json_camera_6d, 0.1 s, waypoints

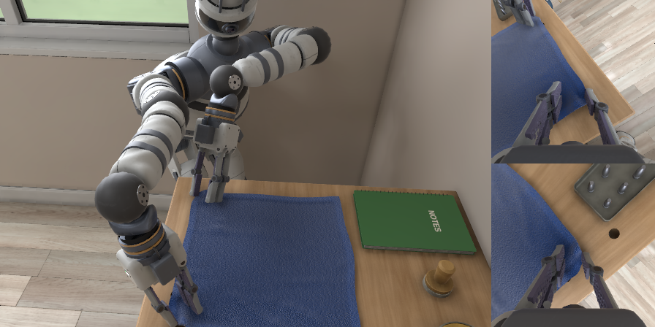R -107 234 683, 25 82 52, -74 51 -44, 30. L -85 57 883, -20 98 8, -82 -21 54, 41. Camera 1529, 0 -76 -66
{"right": {"position": [-0.107, 0.234, 0.683], "rotation": [0.622, 0.272, -0.734, -0.741, 0.509, -0.439], "gripper": 0.030}, "left": {"position": [-0.085, 0.057, 0.883], "rotation": [-0.541, -0.041, -0.840, -0.817, -0.210, 0.537], "gripper": 0.041}}

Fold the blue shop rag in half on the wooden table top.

{"right": {"position": [-0.103, 0.236, 0.687], "rotation": [0.612, 0.282, -0.739, -0.737, 0.543, -0.403], "gripper": 0.020}, "left": {"position": [-0.081, 0.061, 0.881], "rotation": [-0.586, -0.044, -0.809, -0.801, -0.122, 0.587], "gripper": 0.031}}
